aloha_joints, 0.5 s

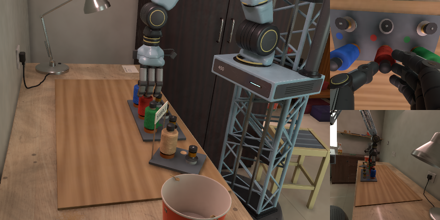R joints 1 20 -7 131 5 29 -86, 530 -63 140, 0 0 -100, 29 96 0, 24, tips 0 -25 176, 30 21 178, 0 23 178, -30 21 178. Torso joints 526. Camera 1171 1009 623, -52 -75 -41, -85 52 11
[0.021, 0.354, -0.127, 2.285, 0.092, 0.504, -1.498, 0.16, 0.000, -0.025, 0.176, 0.030, 0.021, 0.178, 0.000, 0.023, 0.178, -0.030, 0.021, 0.178, 0.526]

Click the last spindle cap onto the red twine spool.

[0.020, 0.348, -0.128, 2.285, 0.090, 0.511, -1.496, 0.05, 0.000, -0.021, 0.175, 0.030, 0.019, 0.177, 0.000, 0.020, 0.177, -0.030, 0.020, 0.177, 0.526]
